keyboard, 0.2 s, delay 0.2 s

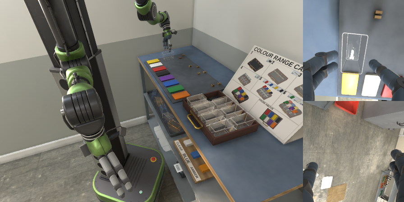R -140 468 263, 33 83 -45, 50 -56 -67, 126, tips 0 -75 146, 12 74 147, -12 74 147. L 88 545 1412, 0 100 0, 31 0 -95, 55, tips 0 37 146, 12 -35 147, -12 -35 146. Base. Camera 643, -5 60 79, 100 9 0

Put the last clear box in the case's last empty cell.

L> d1 f9 z2
